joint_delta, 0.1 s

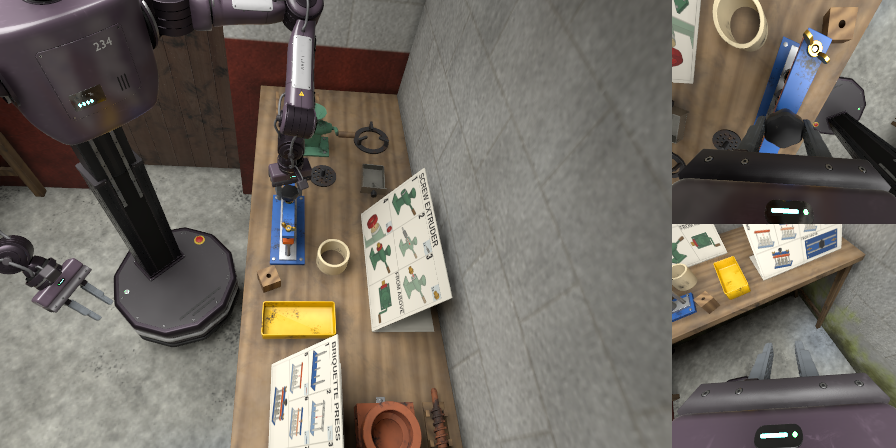R joints 16 92 -82 130 20 -21 -119, 355 -266 216, 66 26 -71, 38 -93 0, 31. L joints 87 62 -115 109 -63 -10 -73, 398 291 201, 0 0 -100, -47 -88 0, 51. Torso joints 931. Base. Camera 906 -224 1162, -30 47 -83, 73 67 12

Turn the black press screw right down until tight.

R502507501507497499503500 L541493453507514512252490 T496 B500500500
